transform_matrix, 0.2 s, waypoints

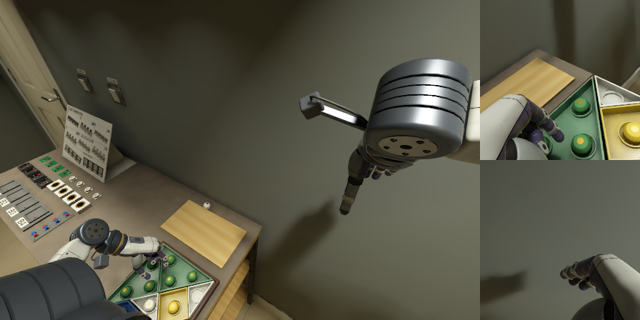R 469 5 467, 0 0 -100, 100 -9 0, 96, tips 15 -12 123, 21 106 124, 4 106 125, -13 107 122, -28 104 102. L 246 421 77, -15 -31 -94, -90 43 0, 22, tips 15 -21 125, 15 -72 126, 6 -44 73, -10 -41 65, -22 -39 58. Base. Camera 124 44 750, 67 40 -62, 51 -86 0
right matrix: 0.087 0.996 -0.002 0.469 0.996 -0.087 0.000 0.005 0.000 -0.002 -1.000 0.467; gripper: 0.096; thumb: 0.015 -0.012 0.123; index: 0.021 0.106 0.124; middle: 0.004 0.106 0.125; ring: -0.013 0.107 0.122; little: -0.028 0.104 0.102
left matrix: -0.399 -0.904 -0.153 0.246 -0.848 0.428 -0.313 0.421 0.348 0.005 -0.938 0.077; gripper: 0.022; thumb: 0.015 -0.021 0.125; index: 0.015 -0.072 0.126; middle: 0.006 -0.044 0.073; ring: -0.010 -0.041 0.065; little: -0.022 -0.039 0.058
base: 0.000 0.000 0.000

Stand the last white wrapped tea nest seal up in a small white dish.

left matrix: -0.161 -0.985 -0.056 0.301 -0.930 0.171 -0.325 0.431 0.330 0.000 -0.944 0.079; gripper: 0.021; thumb: 0.015 -0.022 0.125; middle: 0.006 -0.044 0.074; ring: -0.010 -0.041 0.067; little: -0.021 -0.039 0.059
